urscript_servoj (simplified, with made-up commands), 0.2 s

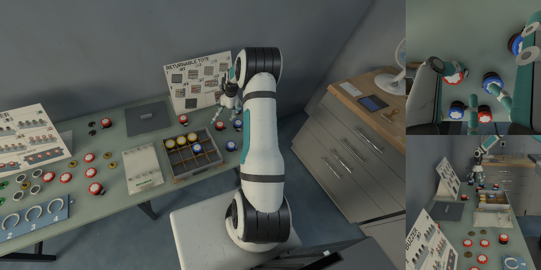R joints 20 52 83 0 44 120, 642 -206 889, 0 0 -100, -77 -64 0, 62, tips 0 -39 147, 111 -36 131, 23 32 147, -23 32 147, -113 -36 129. Torso joints 752. Base. Camera 12 162 1687, 54 -19 -82, -33 -95 0
servoj([0.3415, 0.9140, 1.4517, 0.0031, 0.7709, 2.0998])
rq_move(155)
set_thumb([0.000, -0.039, 0.147])
set_index([0.111, -0.036, 0.131])
set_middle([0.023, 0.032, 0.147])
set_ring([-0.023, 0.032, 0.147])
set_little([-0.113, -0.036, 0.129])
set_torso([0.752])
set_base([0.000, 0.000, 0.0000])

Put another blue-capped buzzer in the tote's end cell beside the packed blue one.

servoj([0.3862, 1.0017, 1.2791, 0.0014, 0.8566, 2.3879])
set_index([0.112, -0.037, 0.129])
set_little([-0.112, -0.036, 0.130])
